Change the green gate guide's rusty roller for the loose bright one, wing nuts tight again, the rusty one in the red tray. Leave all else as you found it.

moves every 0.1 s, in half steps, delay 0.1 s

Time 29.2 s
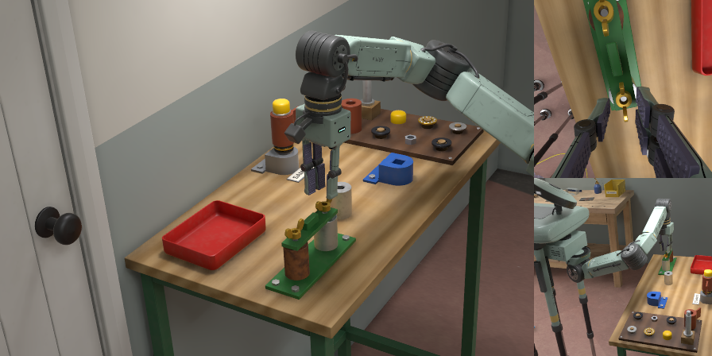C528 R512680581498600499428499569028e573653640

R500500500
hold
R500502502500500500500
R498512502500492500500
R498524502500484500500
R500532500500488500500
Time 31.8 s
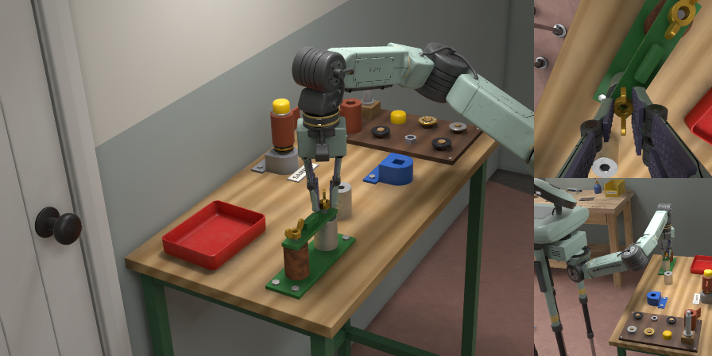C528 R512687581500600500400500506019e573654641

R522488525500508500500
R539506544500512500500
R556524562500518500500
R567536576500522498500
R574546583500524498500
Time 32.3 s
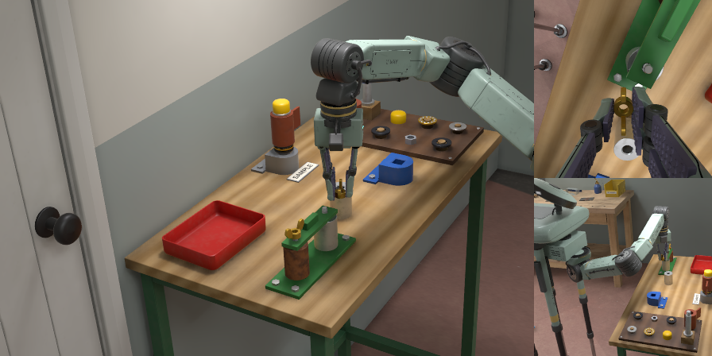C528 R522688592499600500401499517019e582655649

R574550583500524498500e610504555
R569556578500522498500e615496544
R565556570500520500500e601516537
R545554551500514500500
R528548534500510498500
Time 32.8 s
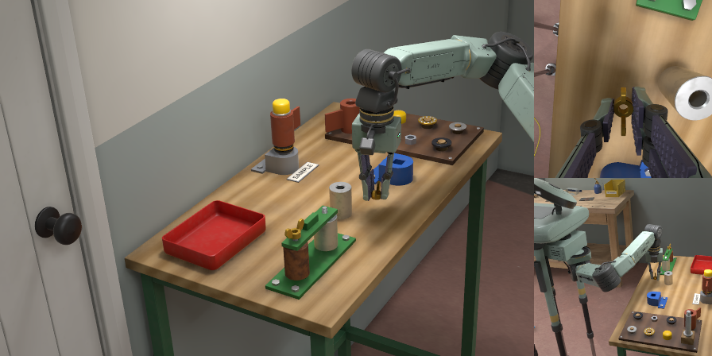C528 R540703613499600500407499536019e611659663

R513536513
R504526504
R500516500
R498508500
R500504500
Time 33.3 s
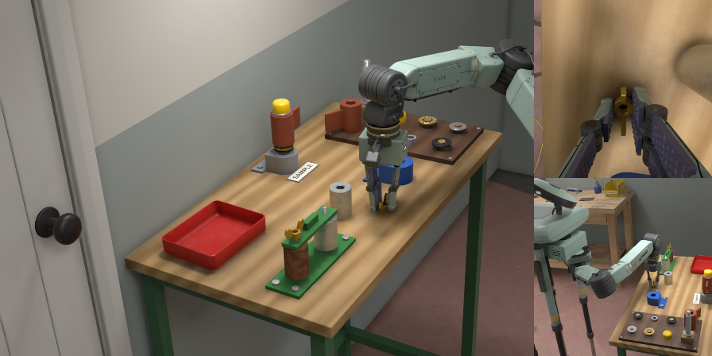C528 R543710616500600500408500539019e616664666

R500502500
hold
hold
R500502500500500500511
hold
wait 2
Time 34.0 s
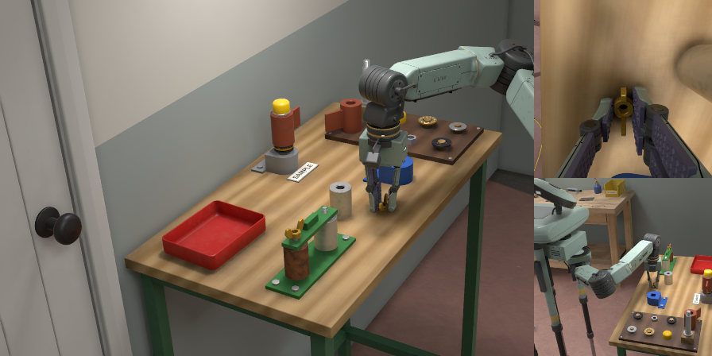C528 R543711616500600500408500539023e616664666

hold
hold
R500492500
R500478500
R500460500500500500497
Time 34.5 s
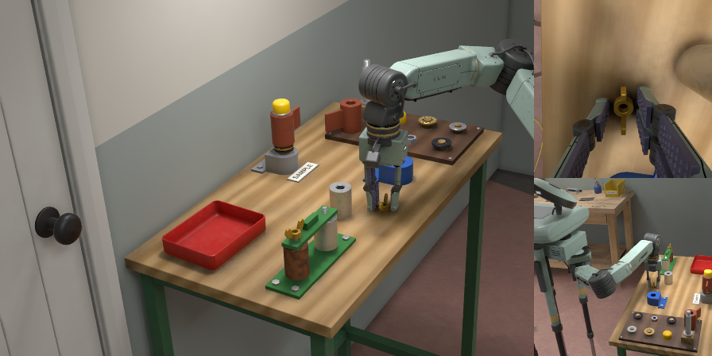C528 R543710616500600500408500539030e616664666

R498442498
R491442491500502500500
R480454473500506500500
R463462452500508500500
R443464432500512500500
